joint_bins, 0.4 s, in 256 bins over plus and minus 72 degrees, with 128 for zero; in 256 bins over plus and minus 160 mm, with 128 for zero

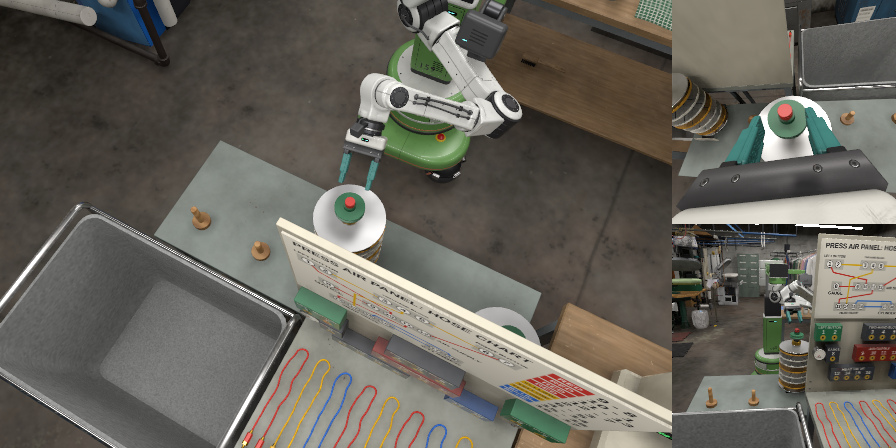R joints -60 81 62 121 -50 -92 125, 865 49 432, 78 10 -61, 13 -99 0, 58. Torso joints 411. Base. Camera 1382 264 1548, -33 -17 -93, -44 90 -1

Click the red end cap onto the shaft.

128 128 119 135 123 118 127 189 127 128 128 128
